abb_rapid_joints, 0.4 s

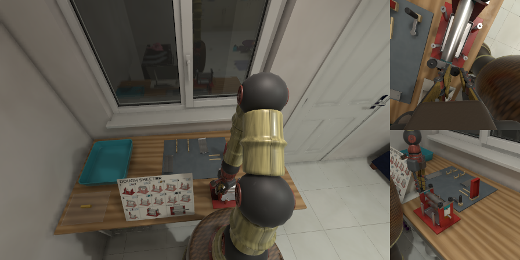R joints 31 16 31 132 24 2 33, 292 -153 181, 0 1 -100, -100 -3 0, 23. Torso joints 384. Base. Camera 47 153 1095, 60 -31 -74, -46 -89 0
MoveAbsJ [31.1,15.8,31.2,131.9,23.7,1.5,33.5], vmax, fine, tool0;
g_MoveTo 22.6;
Set_torso [383.9];
Set_base [0.0,0.0,0.0];

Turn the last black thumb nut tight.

MoveAbsJ [31.1,18.2,28.7,133.2,42.7,0.6,65.6], vmax, fine, tool0;
g_MoveTo 0.0;
Set_torso [386.8];
Set_base [-0.2,0.0,0.0];
